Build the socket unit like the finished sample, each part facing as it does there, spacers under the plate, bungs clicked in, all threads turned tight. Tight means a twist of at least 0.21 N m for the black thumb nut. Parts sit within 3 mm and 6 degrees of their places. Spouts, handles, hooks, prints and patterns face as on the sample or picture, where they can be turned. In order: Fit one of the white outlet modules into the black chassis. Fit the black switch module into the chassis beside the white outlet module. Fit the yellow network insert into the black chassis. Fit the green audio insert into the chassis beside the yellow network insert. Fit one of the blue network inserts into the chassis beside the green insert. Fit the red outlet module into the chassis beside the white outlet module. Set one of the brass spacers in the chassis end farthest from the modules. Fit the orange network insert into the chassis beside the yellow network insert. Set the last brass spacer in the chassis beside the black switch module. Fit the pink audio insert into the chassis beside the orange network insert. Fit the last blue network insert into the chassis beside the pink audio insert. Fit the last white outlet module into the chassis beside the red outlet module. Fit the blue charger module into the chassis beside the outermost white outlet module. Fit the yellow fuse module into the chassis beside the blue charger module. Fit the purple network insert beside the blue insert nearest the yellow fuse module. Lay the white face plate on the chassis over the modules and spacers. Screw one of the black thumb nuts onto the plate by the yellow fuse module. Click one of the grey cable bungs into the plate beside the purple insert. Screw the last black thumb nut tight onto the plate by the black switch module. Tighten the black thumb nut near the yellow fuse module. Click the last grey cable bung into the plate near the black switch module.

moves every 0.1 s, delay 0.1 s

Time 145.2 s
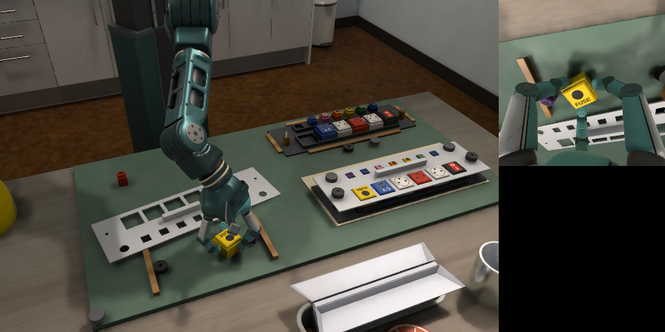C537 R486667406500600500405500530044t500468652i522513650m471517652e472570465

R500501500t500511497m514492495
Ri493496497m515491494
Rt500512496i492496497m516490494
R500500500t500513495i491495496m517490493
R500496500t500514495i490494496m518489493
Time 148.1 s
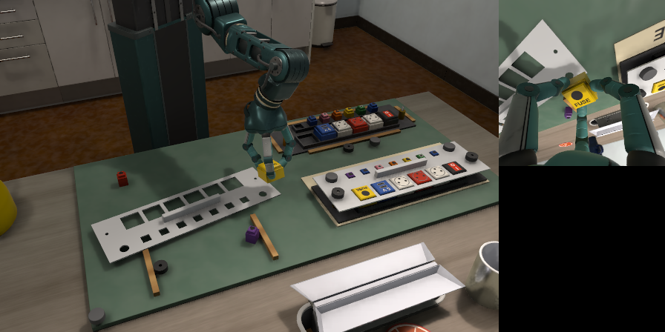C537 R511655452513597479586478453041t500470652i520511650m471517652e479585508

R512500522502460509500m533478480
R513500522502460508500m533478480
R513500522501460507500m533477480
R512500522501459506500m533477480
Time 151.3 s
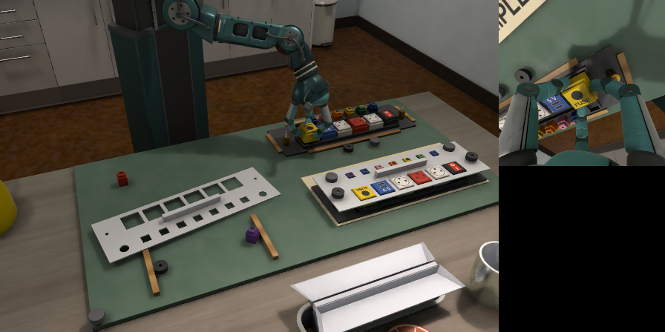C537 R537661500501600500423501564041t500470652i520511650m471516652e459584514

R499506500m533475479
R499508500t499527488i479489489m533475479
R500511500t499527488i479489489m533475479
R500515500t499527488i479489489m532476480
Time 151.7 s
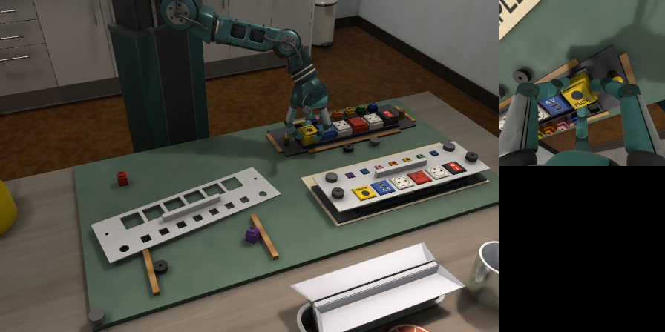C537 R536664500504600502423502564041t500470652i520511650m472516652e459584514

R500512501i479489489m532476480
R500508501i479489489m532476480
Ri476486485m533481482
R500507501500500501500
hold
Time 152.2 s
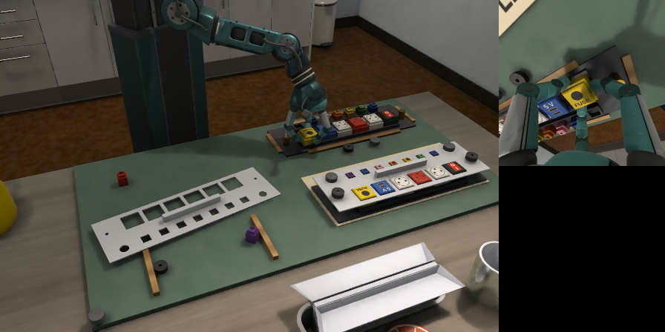C537 R537665500505600502423502564040t500470652i519511649m472516652e460584514

hold
R500504501t500514495i487492494m518489493
R500500501t500501500i499500500m501500500
R500494501t500499500i501500500m499500500
R500488499t500499500i501501500m499500500
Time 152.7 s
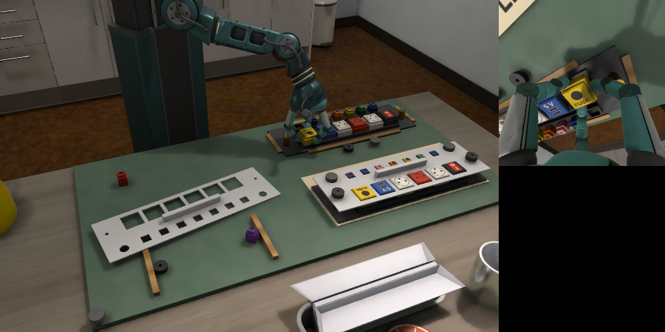C537 R536665500504600502423502564043t500468652i520512650m470517652e459584514

R497478491500505500500t500499500i501501500m499500500
R492473480500512500500t500498500i502501500m499501500
R484481463500522501500t500495500i510506501m495503500
R479493448501530501500t500495500i511506502m496502500
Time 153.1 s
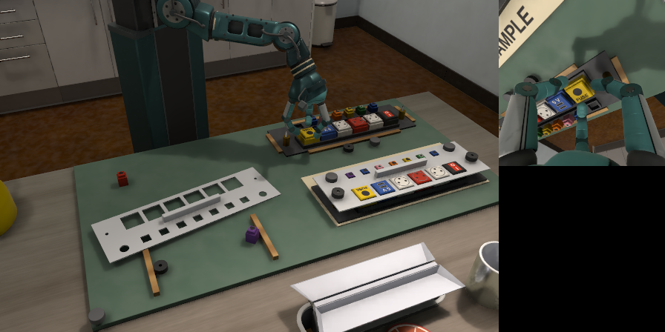C537 R534657494504600501430502572047t500466652i522513650m469518652e457584515

R476499439501535501500t500496500i509505502m498501500
R476500437500537501500i505503501
R475500438500536502500i503502501
R475501438500536502500
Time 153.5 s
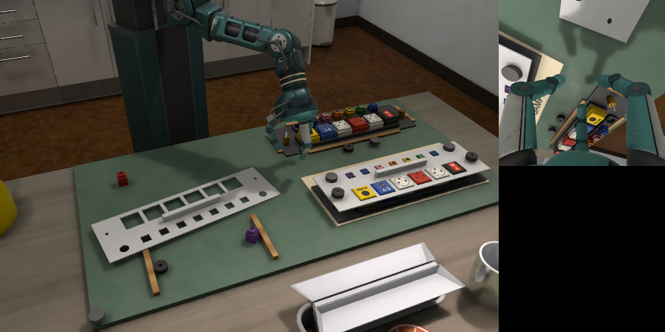C537 R524656470504600502472499596060t500461652i532519652m466520652e461584521

R475500437499536502500
R475500437499537503500
R475500437499536503500
R475500437499536502500
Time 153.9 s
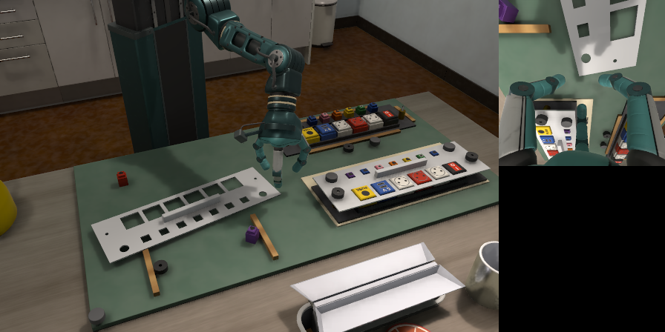C537 R514656446502600501523498597061t500461652i534519652m466520652e474585514

R475500437499536502500
R476500438499536502500
R479501445499532501500
R483503455499526501500
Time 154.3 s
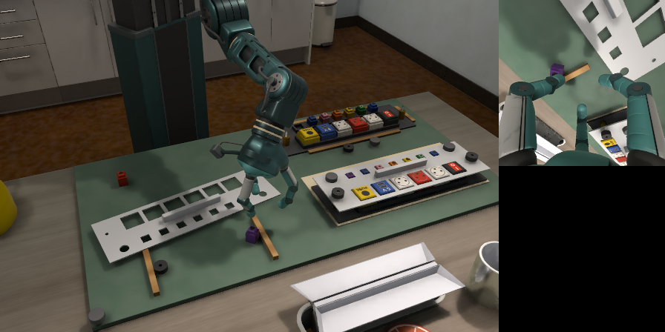C537 R504656421501600500566499575062t500461652i534519652m466520652e485583494

R489508474500515501500
R496511491
R500509501
R501503501499500500500
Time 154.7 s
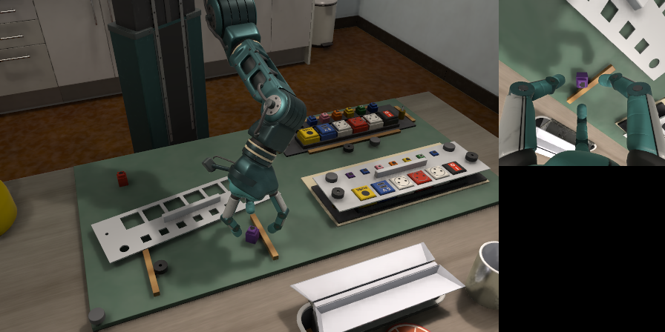C537 R500660412500600501579499561062t500461652i534519652m466520652e489577479

hold
hold
hold
R498500500500508500500t500505500i495497500m505497500
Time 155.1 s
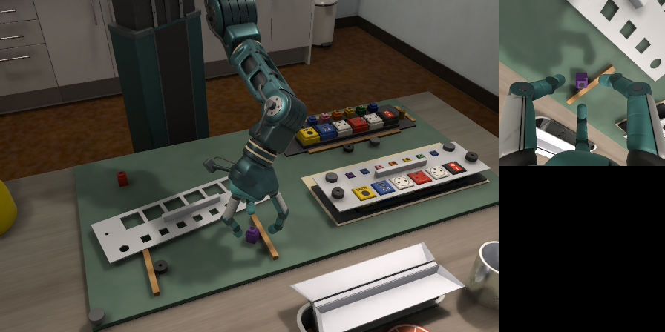C537 R500660412500600500579500561062t500461652i534519652m466520652e490577479

R496501501500515500500t500511500i490494500m509495500
R496507500500512500500t500512500i490494500m510494500
R498513500t500502500i498499500m501499500
R500515500t500510497i487492495m514492495
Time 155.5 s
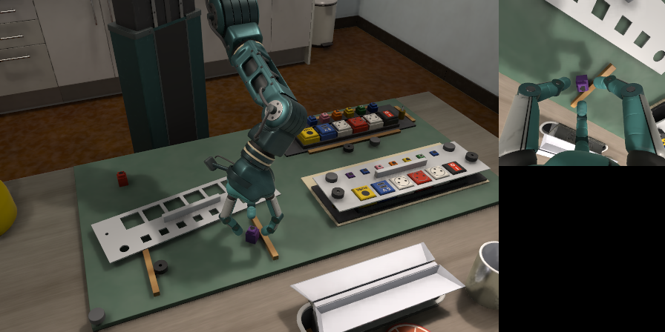C537 R498662412500600500587500549041t500472652i525514653m474515652e490576476

R500511500t500502500i498499500m502499500
R500507500t500503501i498499501m503498501
Rt500506499i493496498m507496498
R500501500t500519491i477487487m523487487
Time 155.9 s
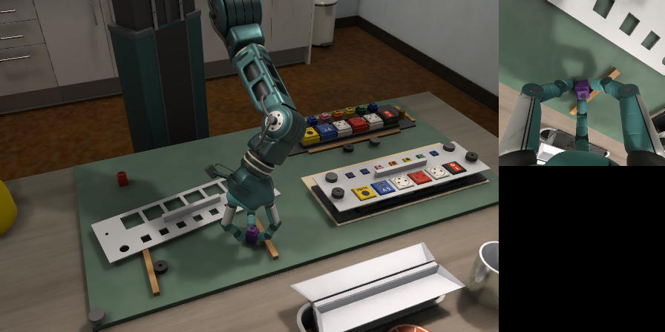C537 R499666412500600500587500549033t500475652i521512652m478512652e492574473

Rt500499501i501501501m499501501
Rt500495502i506504503m494503503
Rt500494502i507504503m493504503
Rt500497501
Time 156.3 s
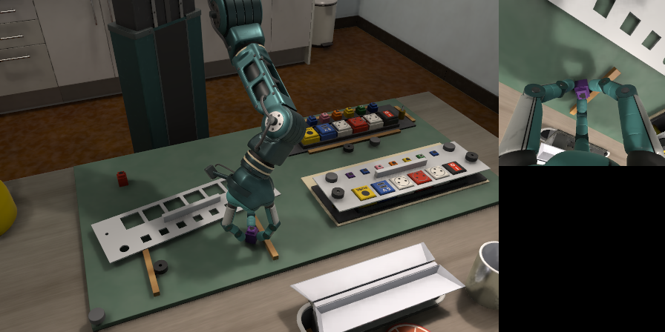C537 R498666412500600500587500550030t500476652i520511652m480511652e492573472

Rt500499500i501501500m499501500
Rt500501500
hold
Rt500503500i497498500m502499500
R502500500500496501500t500509500i492496500m507496500
R503501499500492501500t500511500i490494500m510494500
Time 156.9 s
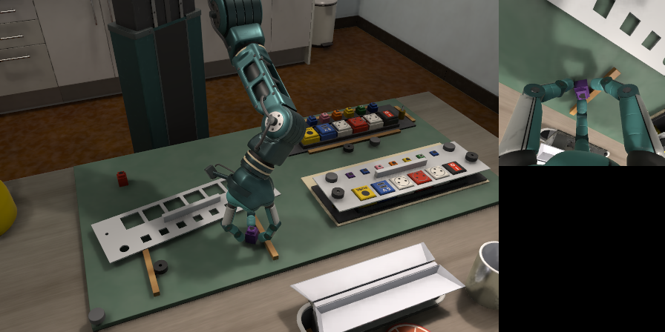C537 R498666412500600500587500550032t500476653i521512653m479512652e492573472

R504500499500490500500t500504499i496498499m504498499
R504500500500491500500t500511494i485491491m514492492
R503501500500494500500t500521487i474485481m525485482
Rt500527484i470482477m530483478
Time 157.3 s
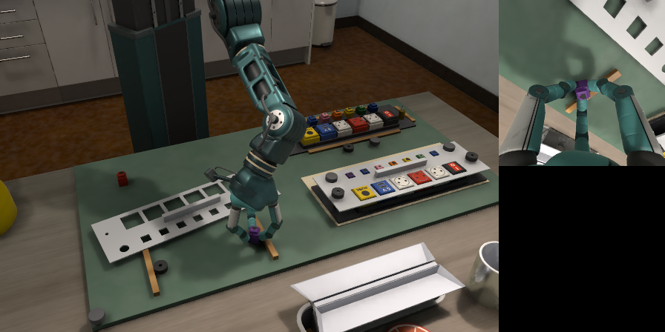C537 R500666412499600500580501560021t500481653i516509652m483510652e492574474

hold
Ri472484479m528483479
Rt500525485
Rm528483479
R501498500
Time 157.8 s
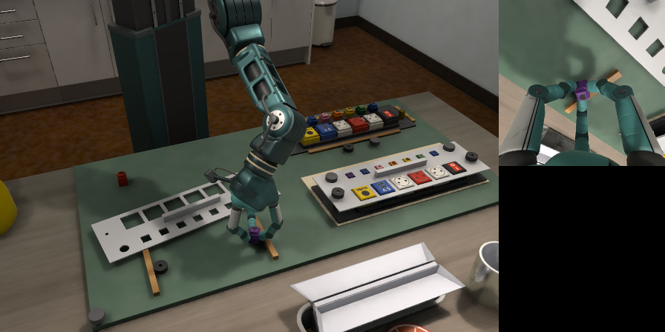C537 R500666412499600500579501561020t500481652i515509651m484509651e492574474

R502493501500500499500
R502485503500501499500
R505472512499508500500
R509463524499517499500i473483480m528483479
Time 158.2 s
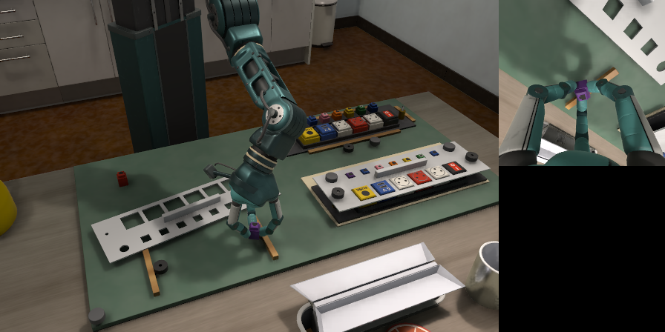C537 R500662412500600500580500560020t500481652i515508651m484509651e491576477

R512470540498528498500i473483480m528483479
R515484551496536497500i473483480m528482479
R516495556494540495500i473483480m528482479
R516499555493540492500i473483480m528482479
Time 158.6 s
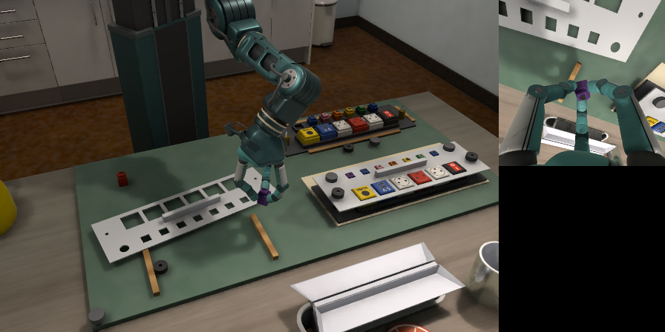C537 R506652429502600494597500524020t500481652i515508651m484509651e488581490

R515500555492539488500i473483480m527482479
R514500554492537485500i473483480m527482479
R513500553495536482500i474483480m527482479
R514501553498536480500i474483480m527482479
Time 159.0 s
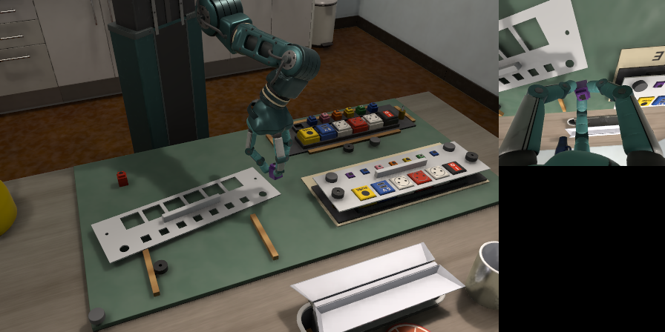C537 R512652450512597478595482473020t500481652i515508651m484509651e481585505

R515501554504537481500i474483480m527482479
R516501555510537482500t500526485i474483481m527482480
R516500554516537487500i474483481m527482480
R516500553520536492500i474482480m527481479
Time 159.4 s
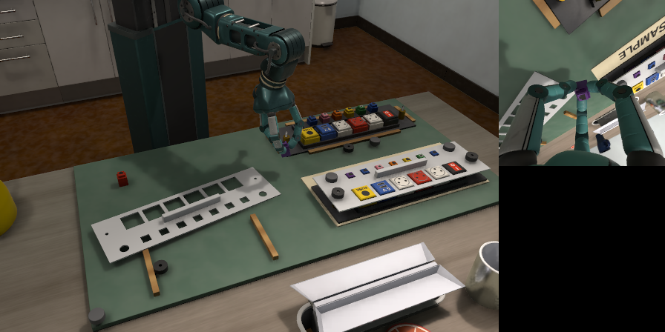C537 R519652472524594475562465430020t500481652i515509651m484509651e470585518

R517499550521535498500t500525485i474482480m527481479
R516500548520534503500i474482480m527481479
R515500545517533506500i474482481m527481480
R514500545514532507500i474482480m527481479
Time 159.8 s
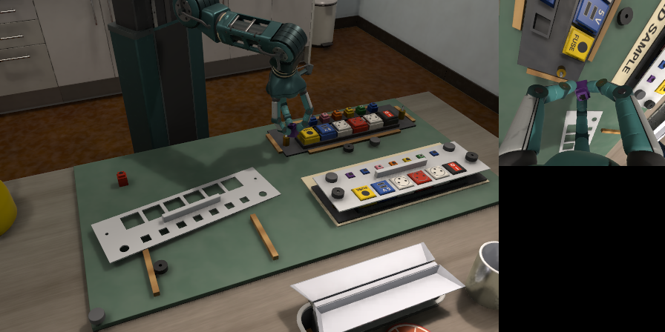C537 R526652492516598490520487403020t500481652i515508651m484509651e467585519

R515500545511532508500i474482480m527481479
R514502544508532509500i474482480m527481479
R512511540505529507500i474482481m526481480
R510521533503524505500i474482481m526481480
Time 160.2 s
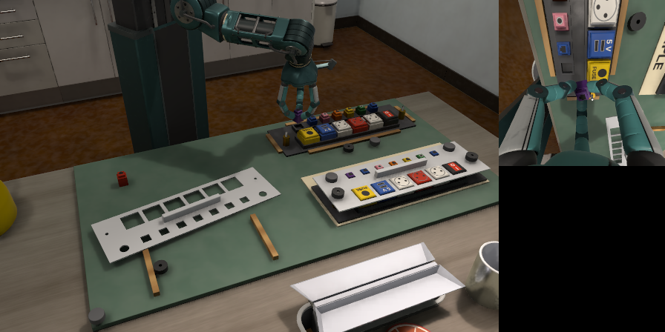C537 R531653510502600498477499403020t500481652i515508651m484509651e465585517

R505523520501514502500i474482481m526480480
R503519508501506500500t500526485i475482481m526480480
R500512501i475482481m526480480
Rt500525485i475481480m526480479
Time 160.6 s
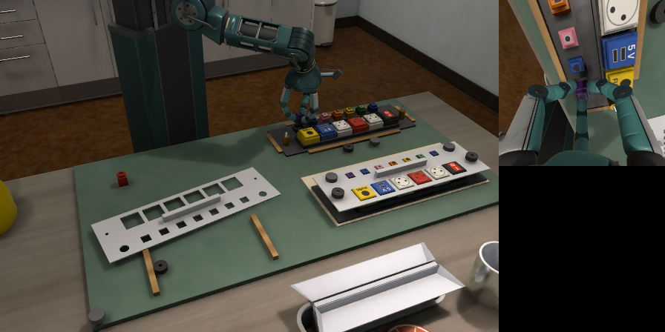C537 R533661517499600500461499408020t500481652i515509651m484509651e465585515

R500500500500500500500i475481480m526480479
Ri475481481m526480479
Ri475481481m526480480
Ri475481481m526480480
Rt500526485i475481481m526480479
Ri475481481m526480479
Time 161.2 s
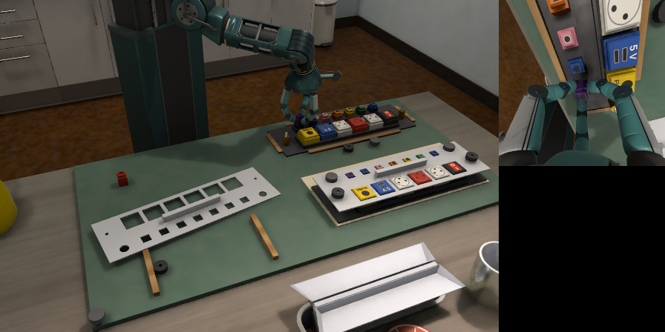C537 R533661517499600500461499408020t500481652i515509651m484509651e465585515

Ri475481481m526480479
R500501500500502500500i475481481m526480479
R501503500501503500500i475481481m526480479
R500506500i475481481m526480479
R500508499i476481481m526480479
R500511500500501499500i476481482m526480480
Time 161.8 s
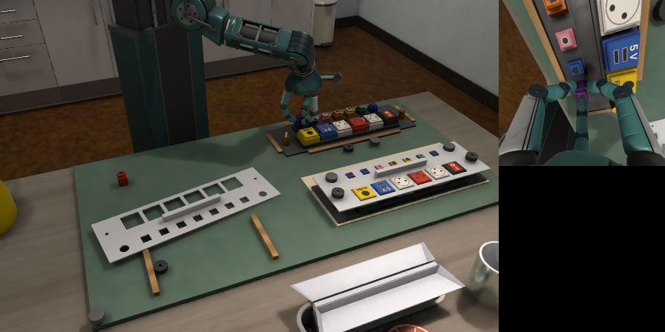C537 R533663517499600501459500409020t500481652i515509651m484509651e466585515

R500513500i476481482m526480480
R500511500500500500500i476481482m526479480
R500507500i476481482m525479480
Rt500525486i472484479m529483479
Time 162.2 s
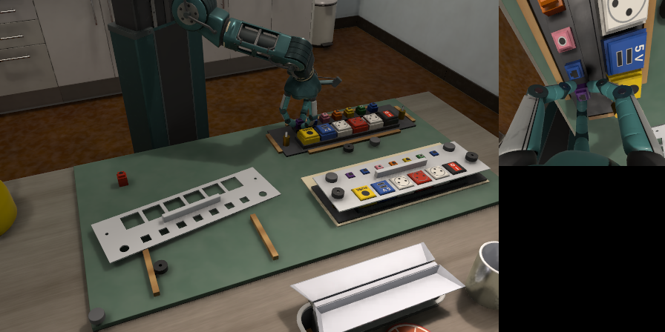C537 R534665516500600501458501409019t500482651i515509651m484509651e467585515

hold
hold
R500503500t500513494i484491491m516491491
R500500500t500501500i500500501m501500500
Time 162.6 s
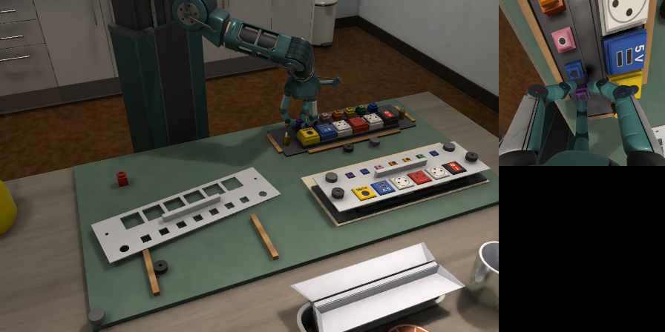C537 R534665516500600501458501409019t500482651i515508651m484509651e467585515

R500494500t500499500i501500500m499500500
R499487499t500499500i501501500m499501500
R498474495500498500500t500499499i501501499m499501499
R493466486500496500500t500498499i502501499m498501499
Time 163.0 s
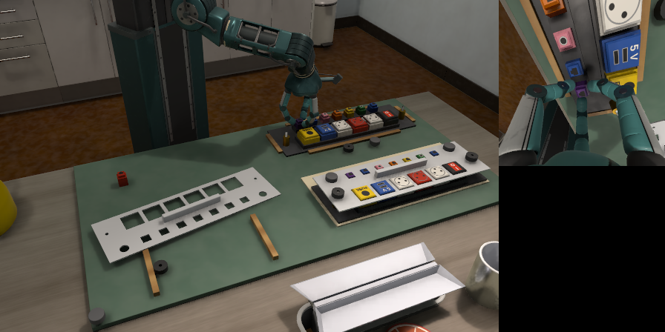C537 R533660516499600501459501409024t500479652i516509651m482510651e465585516

R484474468499491498500t500491500i509505500m492504500
R476487451498486497500i509505501m492505501
R470496442496483495500t500493501i508505502
R467499442494483494500
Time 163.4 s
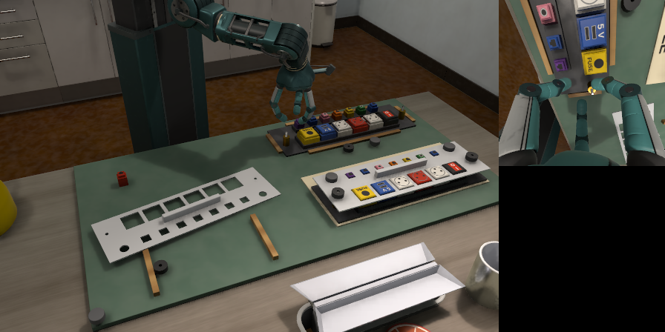C537 R526653502503600500472500404040t500471652i524514652m475514652e464585519

R464501444490483494500m498501501
R462501445486483495500
R460501447482483498500
R459501449481483502500
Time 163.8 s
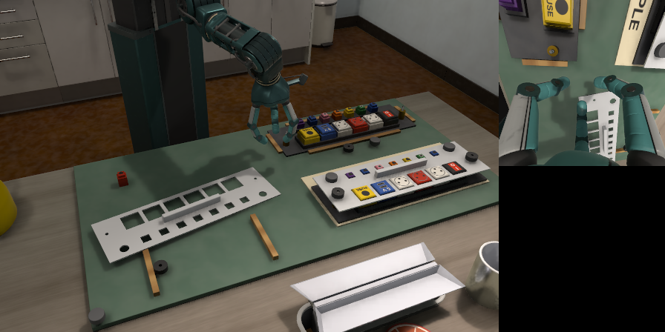C537 R512653479514598487495488401045t500469653i527515653m473516653e467585523

R457501450482484507500
R456500450485484511500
R455500449489485514500
R455500449494485516500
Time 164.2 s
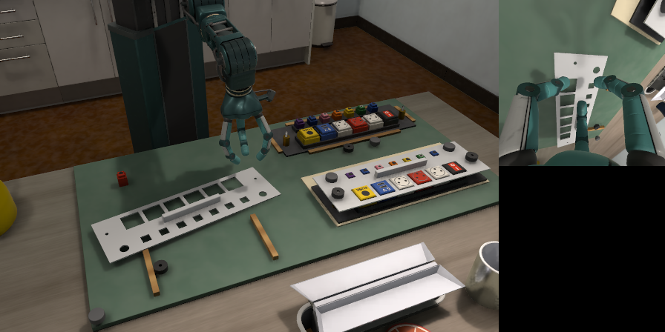C537 R494652458510594469519467407045t500469653i527515653m473516653e471585524

R453501450499485516500
R454502451503484515500
R458506455510485511500
R465511461516488508500
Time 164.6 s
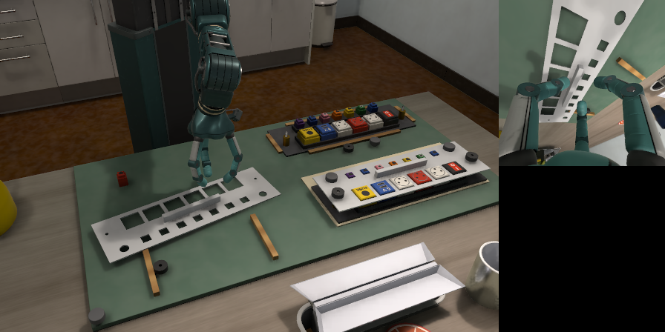C537 R475653439499595470544473414045t500469653i527515653m473516653e475585509

R477515474517492504500
R488516486514496502500
R496513496509499501500
R499507499506500500500
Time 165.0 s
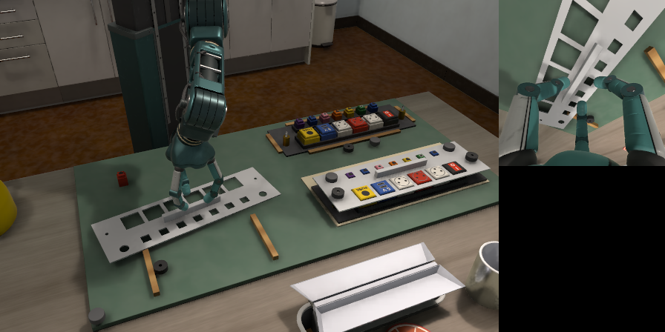C537 R467659430497600491553494416045t500469653i527515653m473516653e476581485

R500504501505500500500
R500502500504500500500
hold
hold
